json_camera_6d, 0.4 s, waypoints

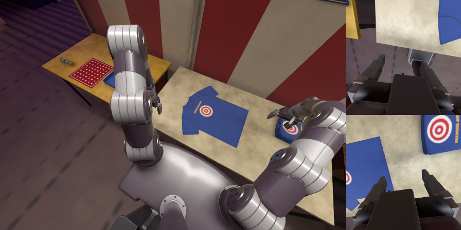R 638 31 771, 11 32 94, 87 44 -24, 94. L -125 -41 804, 0 49 87, 87 43 -25, 94. Base. Head 30 60. Camera 912, 0 -49 -87
{"right": {"position": [0.638, 0.031, 0.771], "rotation": [0.489, -0.842, 0.229, 0.866, 0.436, -0.244], "gripper": 0.094}, "left": {"position": [-0.125, -0.041, 0.804], "rotation": [0.496, -0.755, 0.429, 0.868, 0.431, -0.246], "gripper": 0.094}, "base": [0.000, 0.000, 0.000], "head": [0.520, 1.053]}

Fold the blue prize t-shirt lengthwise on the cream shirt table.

{"right": {"position": [0.644, 0.036, 0.771], "rotation": [0.490, -0.842, 0.227, 0.866, 0.440, -0.238], "gripper": 0.094}, "left": {"position": [-0.119, -0.039, 0.799], "rotation": [0.497, -0.755, 0.428, 0.868, 0.435, -0.241], "gripper": 0.094}, "base": [0.000, 0.000, 0.000], "head": [0.520, 1.053]}
